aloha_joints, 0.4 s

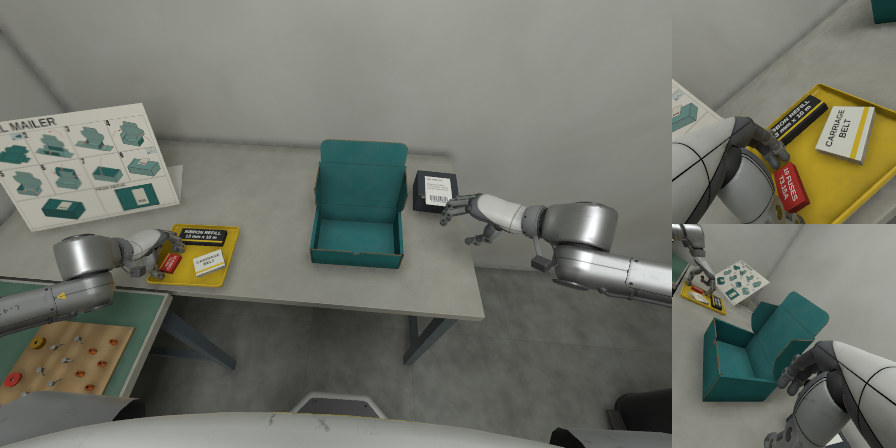R joints 31 80 -68 121 29 -6 35, 536 -260 154, 22 26 -94, 60 73 34, 54, tips 13 16 134, 25 86 135, 7 86 135, -11 86 132. L joints 4 78 -50 108 16 -26 63, 484 474 22, 0 0 -100, -99 12 0, 65, tips 12 -10 134, 26 -92 135, 7 -91 135, -11 -43 72. Torso joints 819. Base. Head 3 53. Camera 127 5 709, 59 3 -80, 6 -100 0
[0.074, 1.358, -0.875, 1.887, 0.278, -0.452, 1.107, 0.63, 0.012, -0.010, 0.134, 0.026, -0.092, 0.135, 0.007, -0.091, 0.135, -0.011, -0.043, 0.072, 0.546, 1.393, -1.194, 2.116, 0.504, -0.108, 0.605, 0.52, 0.013, 0.016, 0.134, 0.025, 0.086, 0.135, 0.007, 0.086, 0.135, -0.011, 0.086, 0.132, 0.819, 0.000, 0.000, 0.000, 0.058, 0.931]

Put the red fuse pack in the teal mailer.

[0.073, 1.358, -0.874, 1.887, 0.278, -0.451, 1.107, 0.49, 0.013, -0.017, 0.134, 0.026, -0.083, 0.135, 0.007, -0.082, 0.135, -0.011, -0.043, 0.072, 0.546, 1.393, -1.195, 2.115, 0.504, -0.108, 0.605, 0.52, 0.013, 0.016, 0.134, 0.025, 0.086, 0.135, 0.007, 0.086, 0.135, -0.011, 0.086, 0.132, 0.819, 0.000, 0.000, 0.000, 0.060, 0.931]
